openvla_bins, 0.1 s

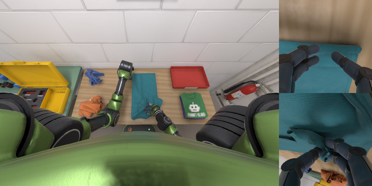R 59 134 810, -50 2 87, -10 99 -8, 0, tips 0 -7 146, 12 5 147, -12 3 147. L -87 -150 861, 0 41 91, 4 -91 41, 20, tips 0 19 146, 12 -18 146, -12 -18 146. Base. Head 0 66. Camera 839, 0 -40 -91

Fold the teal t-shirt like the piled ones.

129 130 130 129 125 130 0 128 128 128 128 128 128 128 128 128 128 128 128 128 128 128 40 128 128 128 128 128 128 128 128 128 128 128 128 128 128
